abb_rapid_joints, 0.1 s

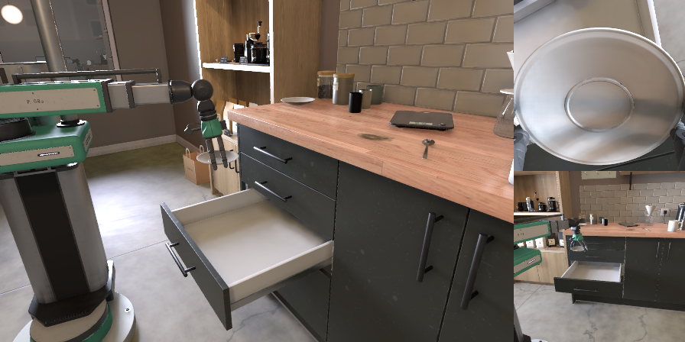R joints -79 47 94 0 -81 -90, 176 645 781, 3 15 -99, -98 19 0, 126, tips 18 -79 143, 18 80 142, -18 78 143, -18 -80 143. Torso joints 694. Camera 1229 396 1149, -87 33 -36, 36 93 -3
MoveAbsJ [-79.0,47.1,93.5,0.0,-81.4,-89.8], vmax, fine, tool0;
g_MoveTo 126.1;
Set_thumb [18.4,-79.1,142.7];
Set_index [18.4,80.5,142.1];
Set_middle [-18.4,78.5,143.4];
Set_ring [-18.4,-79.5,142.9];
Set_torso [693.9];

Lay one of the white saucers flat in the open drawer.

MoveAbsJ [-79.0,46.2,92.6,0.0,-80.9,-89.8], vmax, fine, tool0;
Set_thumb [18.3,-65.3,147.8];
Set_index [18.4,55.0,150.3];
Set_middle [-17.4,56.3,150.5];
Set_ring [-17.4,-52.7,150.8];
Set_torso [666.0];
